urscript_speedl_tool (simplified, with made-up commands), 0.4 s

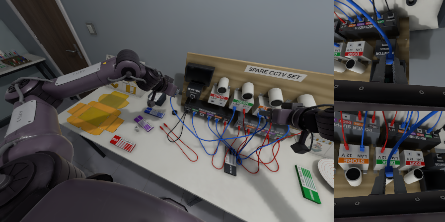R 399 336 310, 5 64 76, -100 0 7, 14. L 42 341 466, 52 65 56, -73 0 69, 14. Base. Head 24 46. Camera 659, 0 72 69, 100 0 0

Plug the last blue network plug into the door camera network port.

right: speedl(in_tool([0.000, 0.000, 0.000, 0.00, 0.00, 0.00]), a=5)
right: rq_move(255)
left: speedl(in_tool([0.027, -0.178, 0.095, -0.10, 0.06, -0.09]), a=5)
left: rq_move(255)
set_base([0.000, -0.001, 0.000])
set_head([0.00, 0.00])
